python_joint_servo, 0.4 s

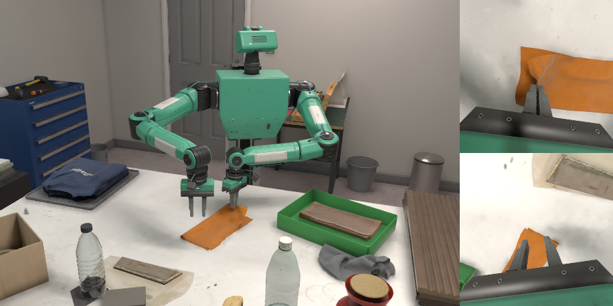R joints 83 39 -86 74 -95 89 39, 709 -299 969, -1 0 -100, -9 -100 0, 30. L joints 73 1 -95 92 -109 84 -43, 468 -135 866, 2 -2 -100, 71 -71 3, 3. Torso joints 673. Base. Camera 2026 -377 1687, -93 13 -35, 13 99 2
right.servo_j([1.446, 0.687, -1.495, 1.285, -1.657, 1.547, 0.685])
right.gripper.move(0.030)
left.servo_j([1.268, 0.022, -1.657, 1.599, -1.901, 1.470, -0.754])
left.gripper.move(0.003)
torso.move(0.673)
base.move(0.000, 0.000, 0.000)

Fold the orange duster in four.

left.servo_j([1.303, -0.002, -1.626, 1.566, -1.844, 1.514, -0.775])
